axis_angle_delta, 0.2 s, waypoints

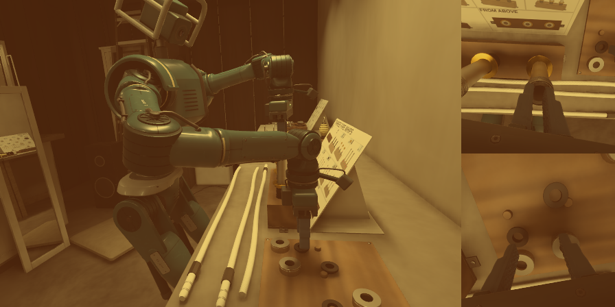R 443 -314 64, 0 1 -100, 1 -100 -1, 54. L 407 -100 235, 1 1 -100, -19 -98 -1, 13. Base. Camera 394 -874 388, -18 96 -23, 98 16 -7

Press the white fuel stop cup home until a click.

right position: 0.0 0.0 0.0
left position: 0.0 0.0 -1.2; rotation: -0.88 0.47 0.01 0.4
base: 0.0 0.0 0.0
